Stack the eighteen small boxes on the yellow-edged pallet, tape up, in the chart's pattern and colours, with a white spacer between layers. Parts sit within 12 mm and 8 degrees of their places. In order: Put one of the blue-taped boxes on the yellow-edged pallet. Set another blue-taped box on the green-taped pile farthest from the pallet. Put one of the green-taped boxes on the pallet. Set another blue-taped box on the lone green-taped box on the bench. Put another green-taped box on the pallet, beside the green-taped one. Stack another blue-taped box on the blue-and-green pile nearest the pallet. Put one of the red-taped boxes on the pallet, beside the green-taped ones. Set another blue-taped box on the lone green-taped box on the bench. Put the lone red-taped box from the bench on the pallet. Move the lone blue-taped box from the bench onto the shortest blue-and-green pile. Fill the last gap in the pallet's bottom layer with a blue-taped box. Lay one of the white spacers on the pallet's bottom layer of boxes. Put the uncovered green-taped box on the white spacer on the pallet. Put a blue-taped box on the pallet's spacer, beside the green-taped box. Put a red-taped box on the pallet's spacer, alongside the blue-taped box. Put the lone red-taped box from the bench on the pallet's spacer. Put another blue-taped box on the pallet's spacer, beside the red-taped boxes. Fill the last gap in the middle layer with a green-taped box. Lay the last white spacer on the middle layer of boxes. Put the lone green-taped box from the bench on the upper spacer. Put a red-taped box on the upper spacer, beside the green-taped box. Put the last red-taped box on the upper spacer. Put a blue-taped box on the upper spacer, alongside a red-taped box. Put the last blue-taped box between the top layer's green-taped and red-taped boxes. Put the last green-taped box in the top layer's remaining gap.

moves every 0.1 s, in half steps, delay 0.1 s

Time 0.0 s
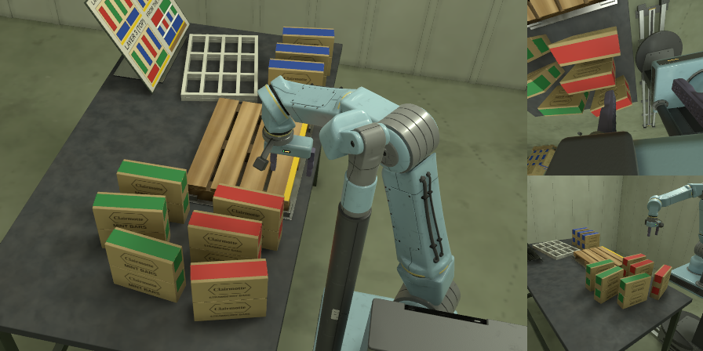C545 R516760516500600500598501481072e569684458

hold
B503500504
B511500515
B523500529
B534499544
B542498556
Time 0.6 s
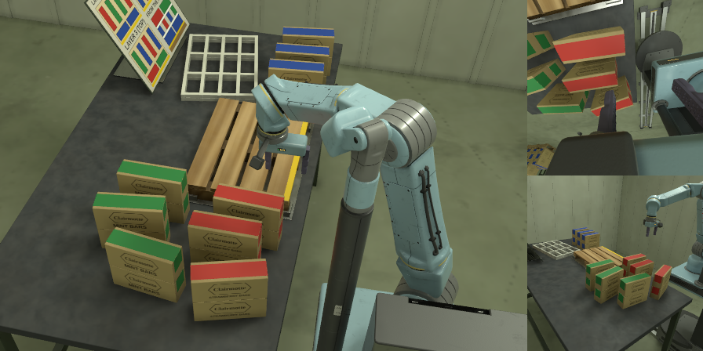C545 R511760518500600501599500489072e568684465

B548496563
B552493570
B553491573
B551488572
B546486568
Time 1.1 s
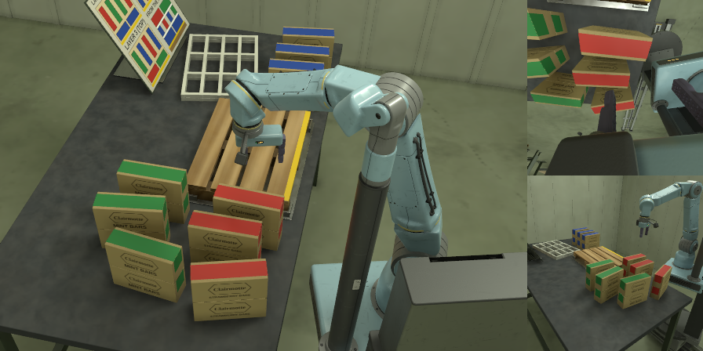C545 R497761521500600500599500515072e566684484

B539486560
B532487551
B524489540
B515492526
B506497511
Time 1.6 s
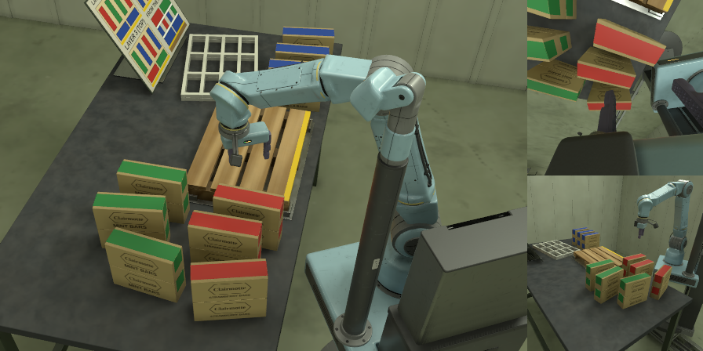C545 R492760519499600500595500531072e566684494

hold
hold
hold
hold
hold
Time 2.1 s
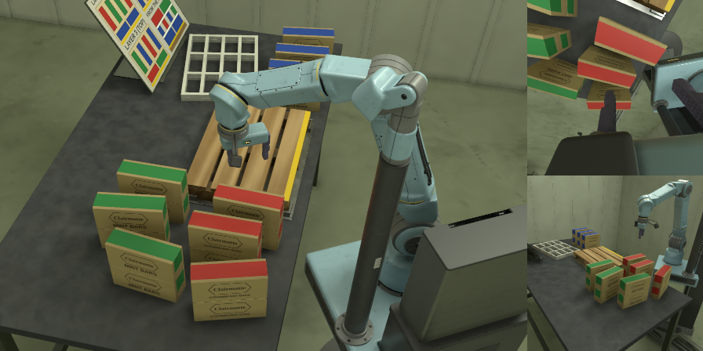C545 R491760519499600500595500532072e566684495

R510490524502494501500
R519480549504488501500
R528482577507484504500
R532490590509480505500
R536496598509478505500
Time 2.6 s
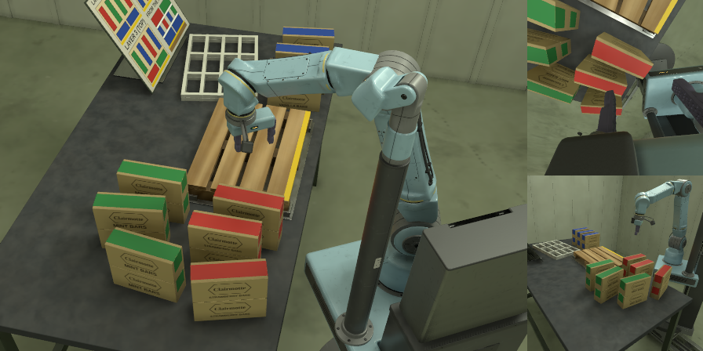C545 R496757531497600504591501542072e568683497

R538500598509478505500
R536504598509478505500
R538506600509478505500
R535508597509478507500
R536508600509478507500
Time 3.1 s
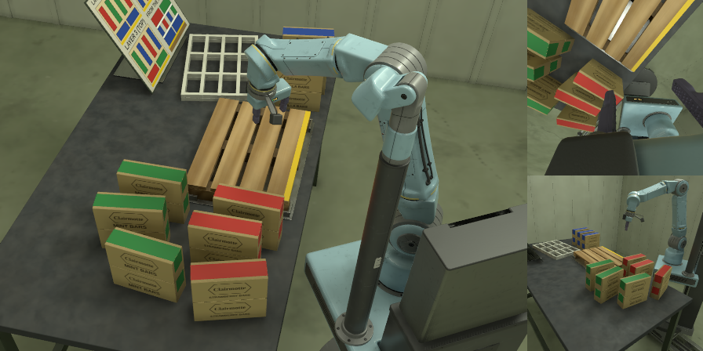C545 R506758558491599511580501560072e571683503

R536508600509478507500
R535510597509478507500
R535512597508478509500
R535512597508478509500
R535512597508478509500
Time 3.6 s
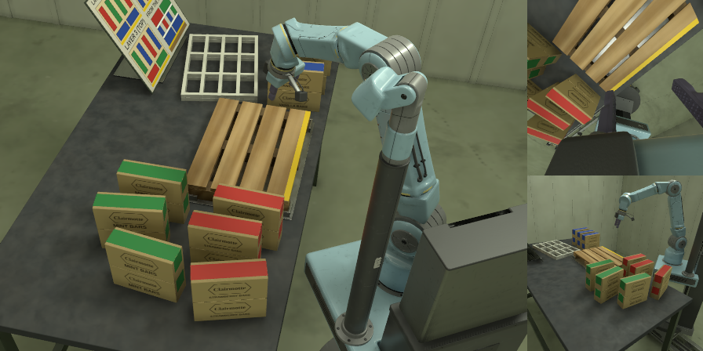C545 R515761585482597515565501576072e570685513

R533514595506478508500
R535518595506478508500
R535518595505478510500e498526566
R533520597505478510500
R531522594505480510500
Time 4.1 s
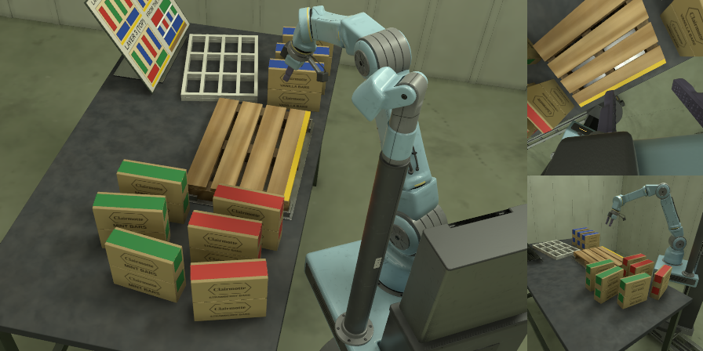C545 R525765612471594515547500588072e570690530

R534524593505480510500
R534526593504478509500
R532530592504478509500
R532532592503478511500
R531536588503480511500
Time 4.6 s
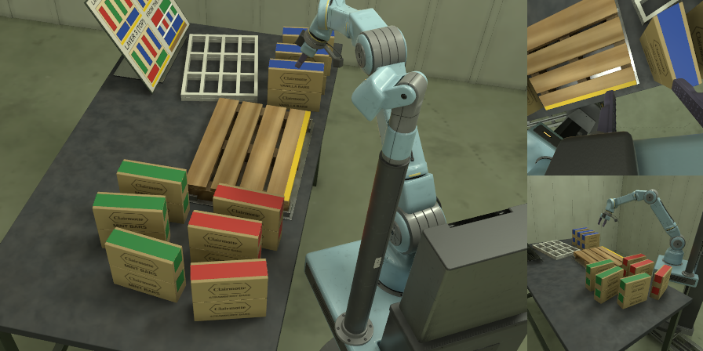C545 R535773640459590511526500597072e575706558

R532542586502480509500
R529552581502480509500
R525560574502484509500
R518562553500488506500
R508554529501494504500
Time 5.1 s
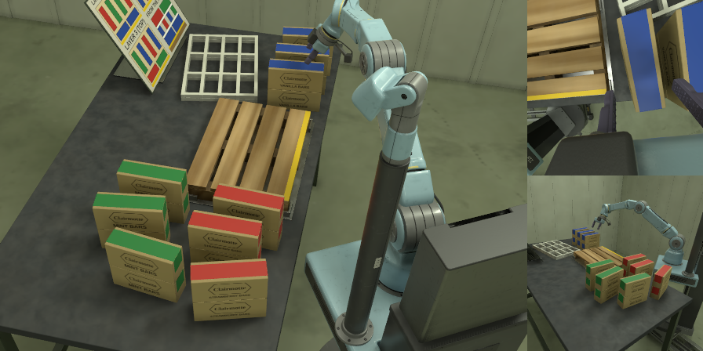C545 R543786660451587505511500599072e581725576

R501530511501498502500
R501510502
hold
hold
hold
hold
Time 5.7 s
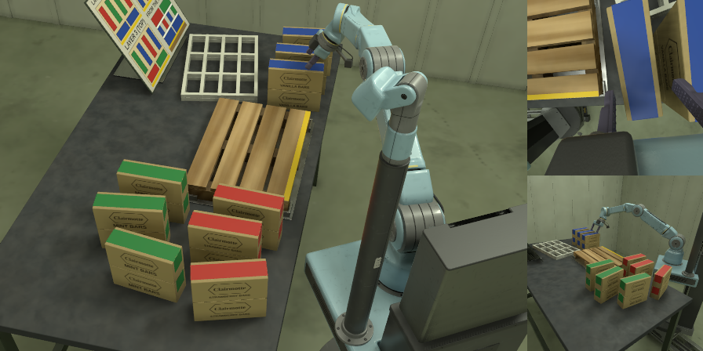C545 R543791662450587505509500600072e583733580

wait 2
R502500499
hold
R500500500
hold
R500504500
R501520504
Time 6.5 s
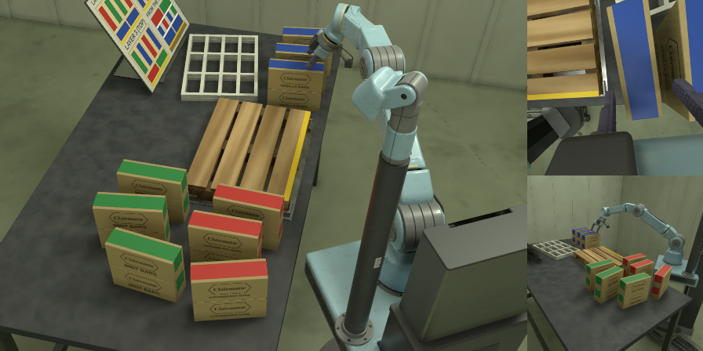C545 R543791662450587505509500600072e583732580

R502536507500502500500
R500546506
R501544504
R501542504
R500532506
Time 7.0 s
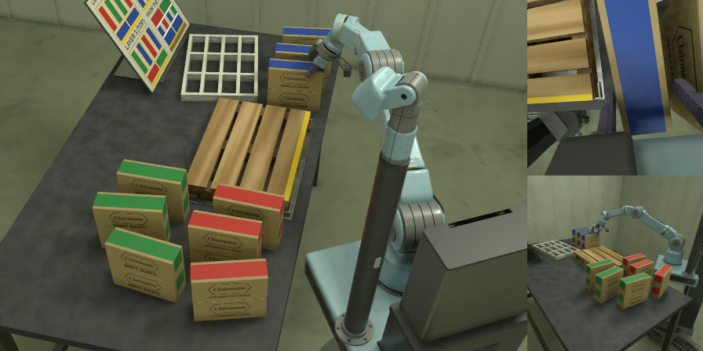C545 R544802663450587505510500599072e583737582

R499516504
hold
hold
R500500500500500500460
R500500500500500500460
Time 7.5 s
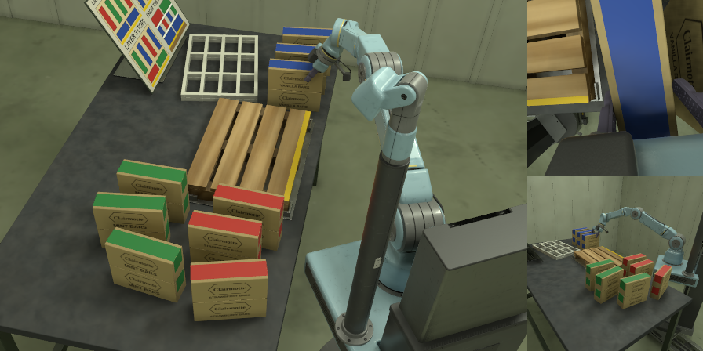C545 R544805664450586505510500600072e583739584

R500500500500500500460
R500500500500500500460
R500500500500500500490
R500500500500500500490
R501496498500498500490
R497476489500494500500
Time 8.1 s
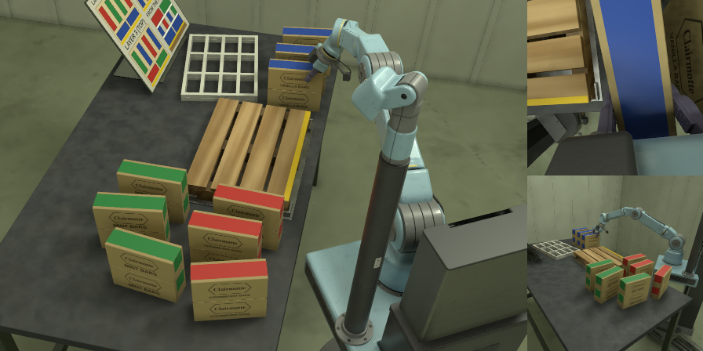C545 R544805664450586505510500600057e583739584

R495452476500488500500
R490444455502476501500e495452476
R489452438499468502500
R485464429499464502500
R487472430499464502500
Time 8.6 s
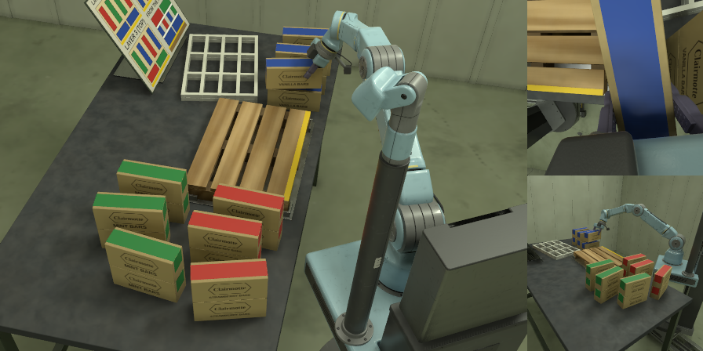C545 R542795655450587496493500600057e582730579

R488480432499466502500
R489484430499464502500
R489486428499464502500
R487490430500464500500
R487492430499464502500
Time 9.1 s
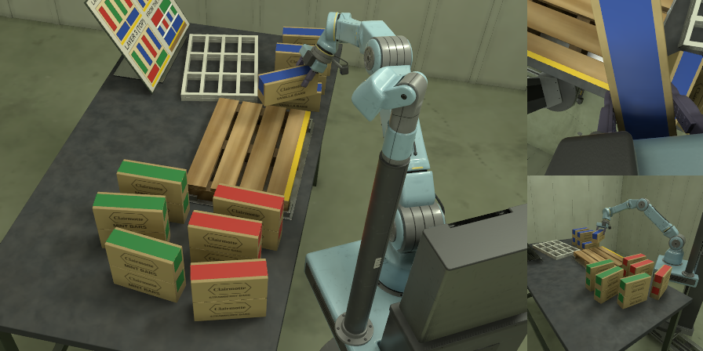C545 R538791635454587480460500592057e583719572

R486494432499464502500
R488498432499464502500
R488498432499464502500
R489502430499466502500
R489504430499466502500
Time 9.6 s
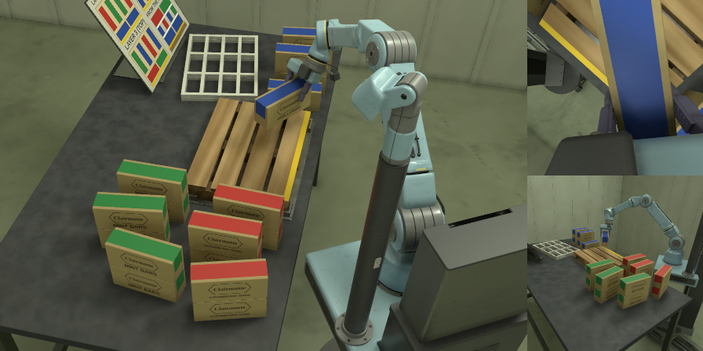C545 R534790615465587465429500571057e582711564

R488508432499464502500e487482480
R488508432499464502500
R488512432498466501500
R490518433498464501500
R488528432499464502500
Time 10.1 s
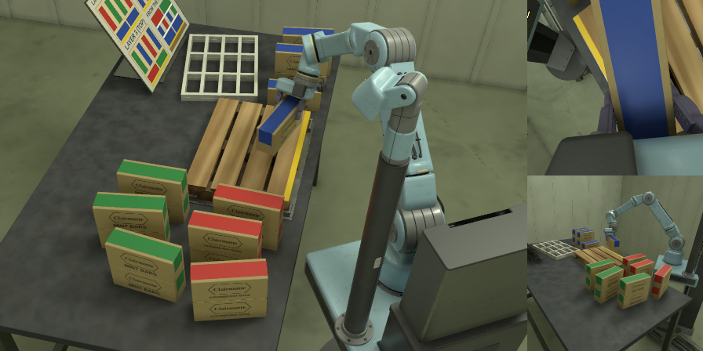C545 R532793598477587456412500547057e580707560

R490536435500466500500e492502500
R493542452498474499500e500512515
R496544470498484501500e499518518
R498528487
R499508496499498502500
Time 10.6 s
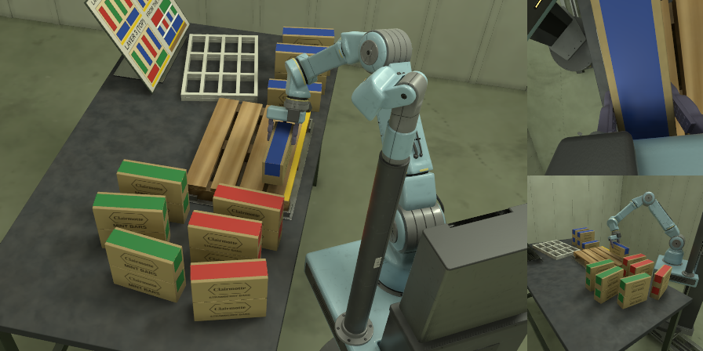C545 R529804583490587451402501520057e577709561

R500498500
hold
hold
R500510500
R500522500
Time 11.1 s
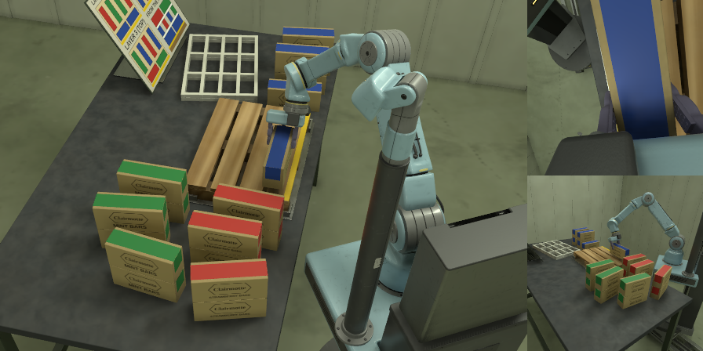C545 R529805583490587452402500520057e577709561

R500526500498500501500
R500522500
hold
R500502500
hold
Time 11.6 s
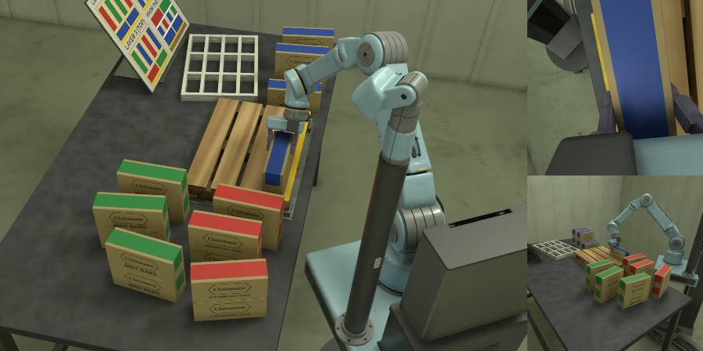C545 R529810583490587451402499520057e577712564

hold
R500502500501500498515
hold
hold
hold
R502488499
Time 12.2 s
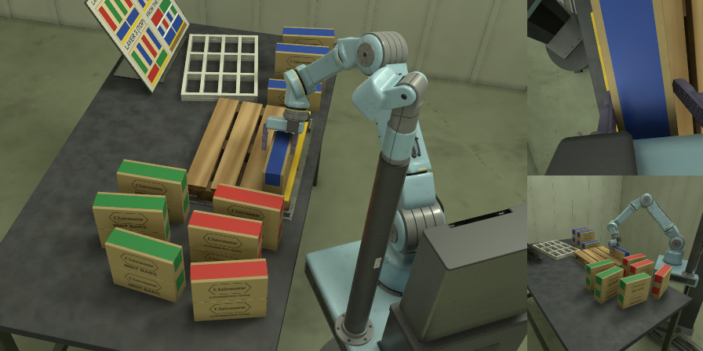C545 R529810583490587451402500520072e577712564

R504468499
R506442502500502500500
R504418507500504500500
R506418523500512500500
R510432546500526500500
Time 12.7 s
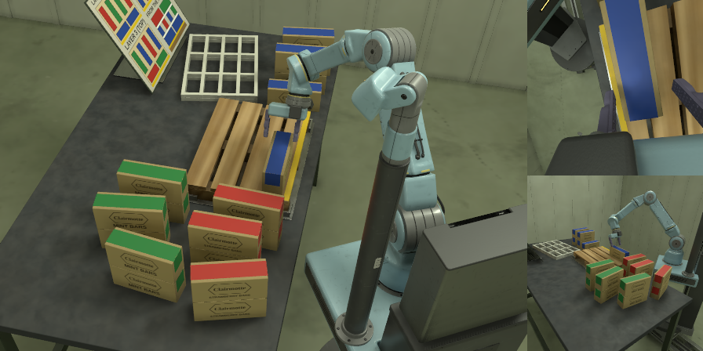C545 R530796584489587452403500522072e580706559

R515458563498534499500
R516474567498536499500
R516484569500536500500
R516490569500538500500
R515496571500538500500
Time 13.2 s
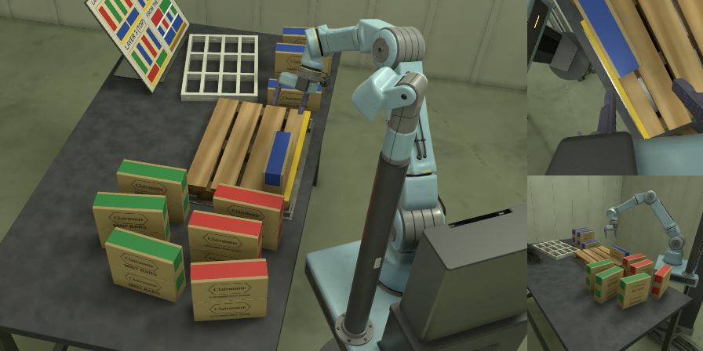C545 R534786601474587457415500552072e585706560

R516498569500536500500e503516518
R516502569500536500500
R516504569502538501500
R516508569502536501500
R516508569500536500500
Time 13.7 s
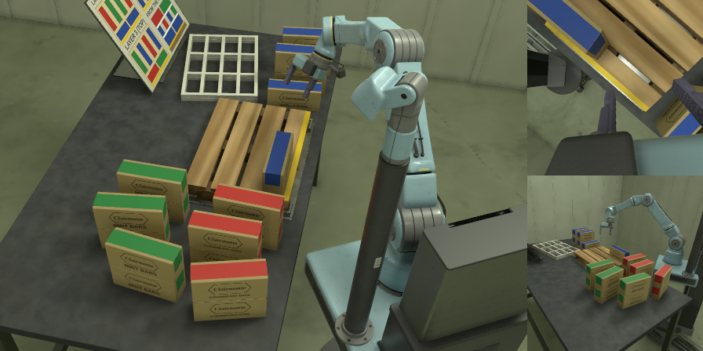C545 R539786622459587470441500581072e587712567

R518514570500538500500
R518516570502538501500
R518518570502536499500
R517524571501536498500
R517528571500538500500
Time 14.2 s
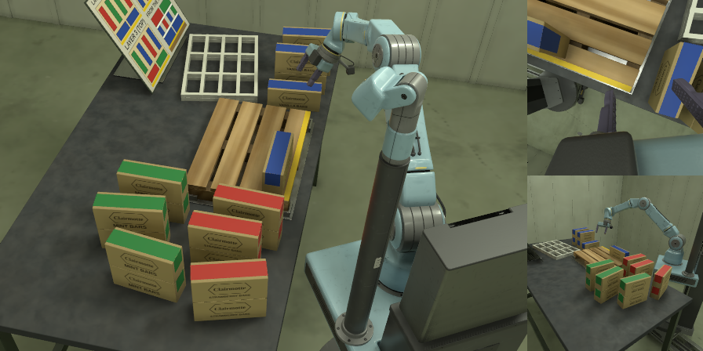C545 R543790639453587485469500595072e588719572

R518534570502536501500
R518544570502536501500
R518562570500538500500
R513568556500530500500
R508568536502518501500
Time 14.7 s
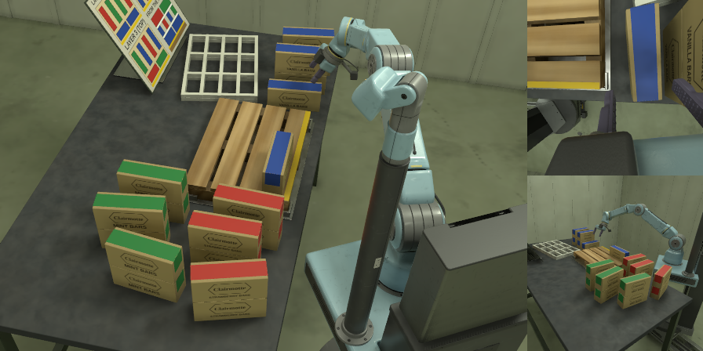C545 R548803658450587501503501600072e588731580

R504550516502508499500
R503524505
hold
R500500500500500500500
hold
hold
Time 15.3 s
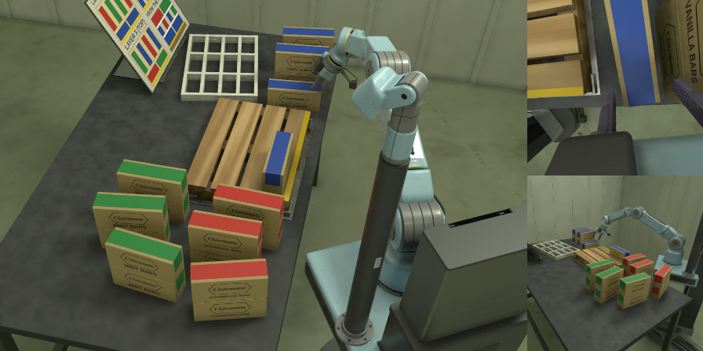C545 R549811662450587505509500600072e588739584

hold
R498518501
R497538503
R498550506
R501546504
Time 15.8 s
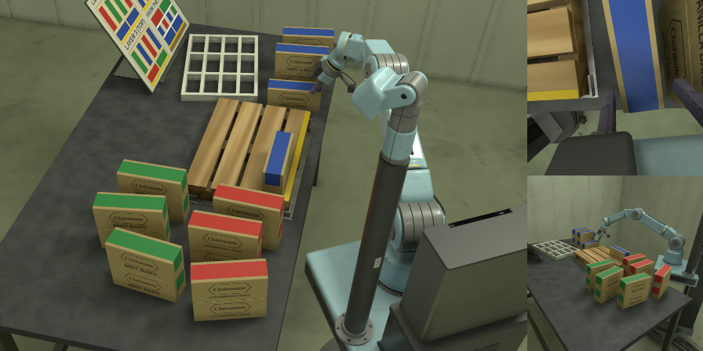C545 R548817662450587504509500600072e587741585

R501540504
R500532506
R499518504
hold
hold
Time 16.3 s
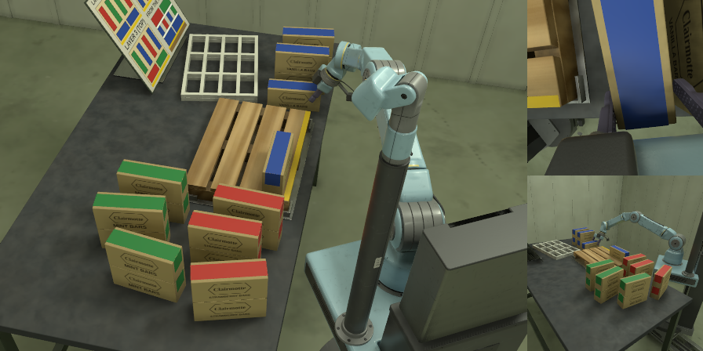C545 R549825663450587504509500600072e588748588

hold
R500500500500500500460
R500500500500500500460
R500500500500500500460
R500500500500500500460
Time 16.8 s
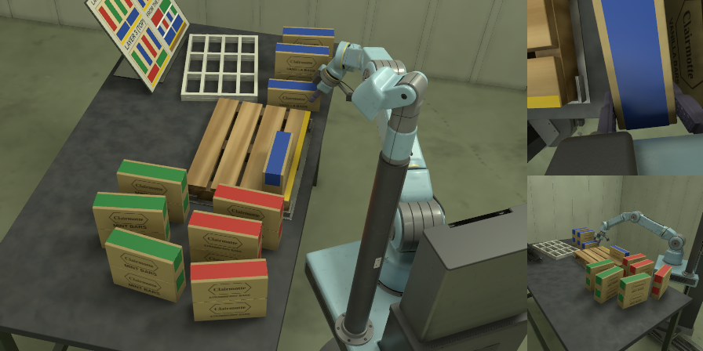C545 R549825663450587505509500600058e587748588

R500500500500500500490
R500500500500500500490
R502496501500500500490e494498498
R513478499e500484494
R528458498500502500500
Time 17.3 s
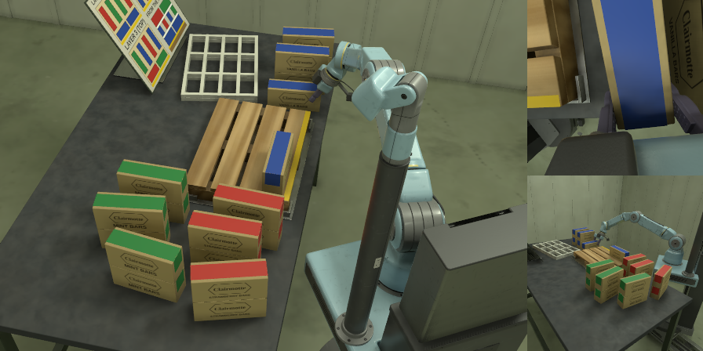C545 R550824663451587504509500600057e587746587

R559454492501508502500
R587460485501512502500
R601468483499514502500
R603474482500516500500
R604482480500520500500
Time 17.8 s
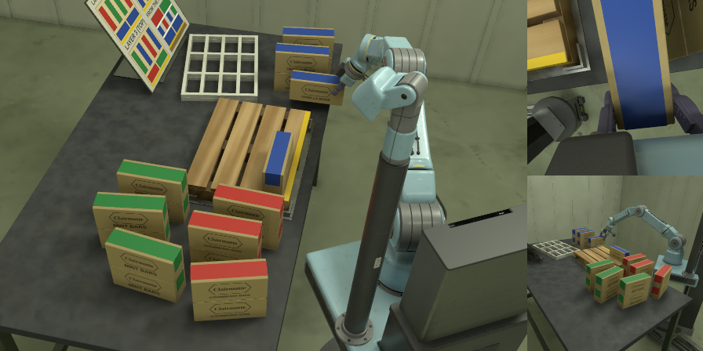C545 R569815660451587509518500598057e597735583

R605484482501524502500
R604490484501526502500
R605496489502528501500e545478482
R601500498502530501500
R591508509500534500500
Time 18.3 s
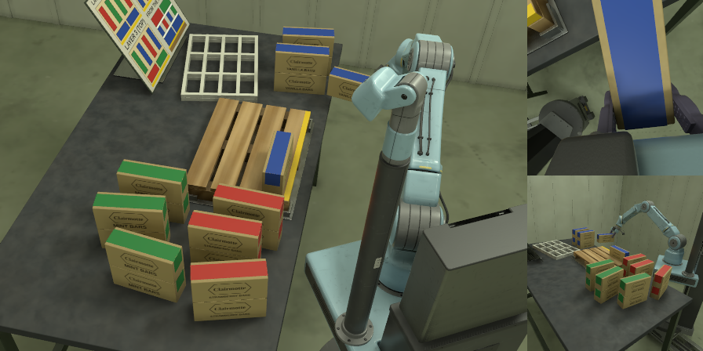C545 R598813656455587521542500591057e611726577

R564520531500534500500
R526530553502530501500
R482536570502522501500
R449532575502514501500
R440526566
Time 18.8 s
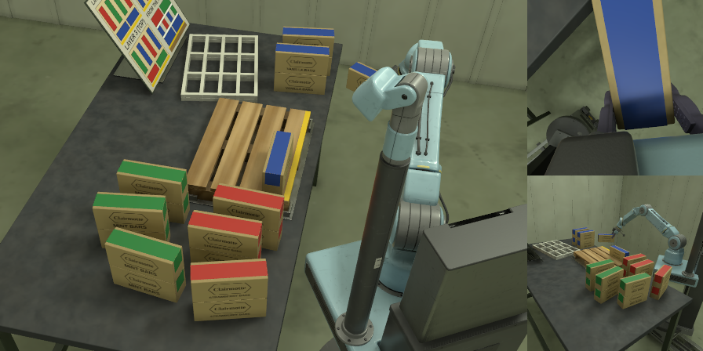C545 R606820668462587532565501576057e613734581

R449516546
R473506523
R487500509
hold
hold
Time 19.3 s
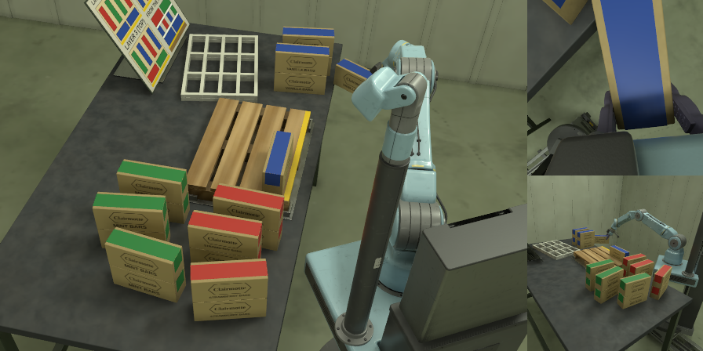C545 R598823677463587532566500576057e606745587

R482498513
R466498524504502501500
R458498515504504501500
R463496498502506501500
R471496479
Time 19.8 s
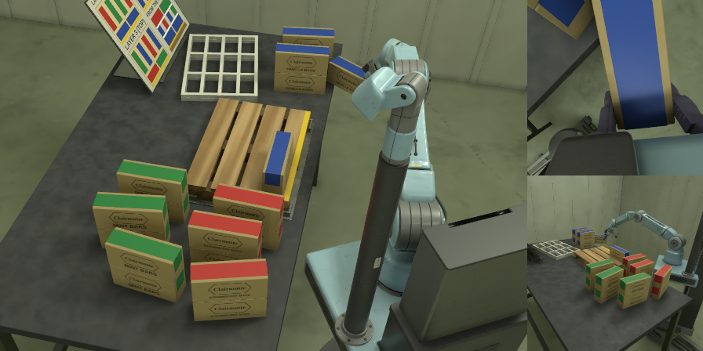C545 R590823679463587534568500573057e601746587

R480498467502498501500
R496496463502492501500
R501496467501484502500
R499498481501482502500
R494498492502484501500e499502502
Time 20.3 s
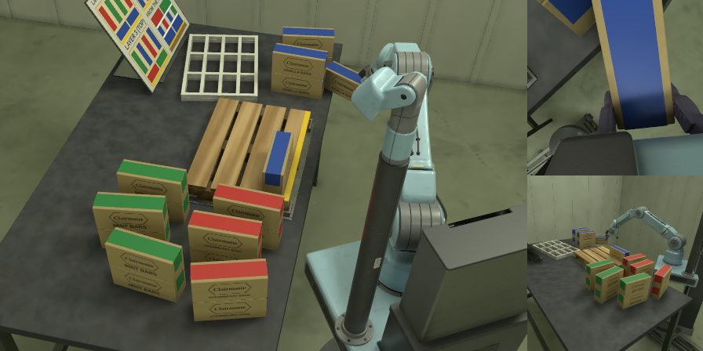C545 R588823671460586531561500579057e603739585

R493498488500484500500e498498499
R498498477502484501500
R503496474502484501500
R503498474502484501500
R501498475501486502500
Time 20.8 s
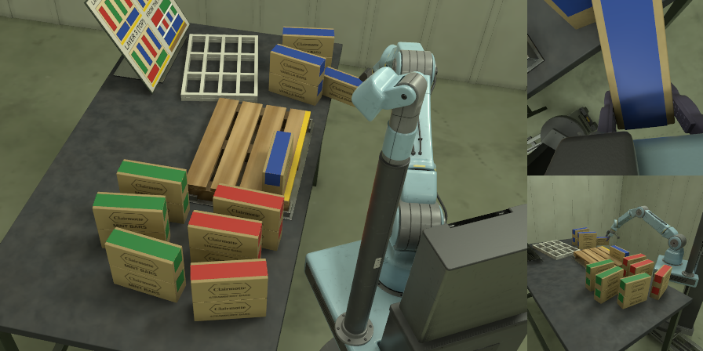C545 R587823667457587525550500587057e604737584

R502498478499486502500
R502496484500490500500
R501498490502494501500
R503498497501496502500
R507498504501496502500
